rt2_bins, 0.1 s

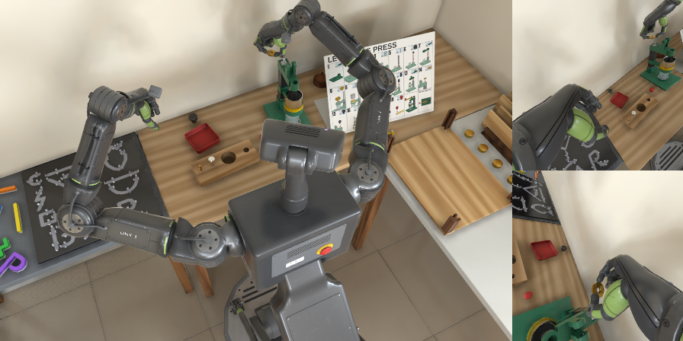R 589 -202 317, 4 1 -100, 76 65 4, 15, tips 17 22 107, 18 61 108, 6 44 66, -10 42 58, -22 41 53. L 398 226 412, -6 -25 -97, -96 26 -1, 35, tips 16 -21 125, 21 -72 125, 5 -72 125, -13 -72 122, -27 -75 109. Base. Camera -429 274 1309, 52 -21 -83, -41 -91 -3

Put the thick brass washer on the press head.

0 132 114 120 128 128 128 223 128 128 128 128 128 128 128 128 128 128 128 128 128 128 128 128 128 128 128 128 128 160 128 128 128 128 128 128 128 128 128 128 128 128 128 128 128 128 128 128
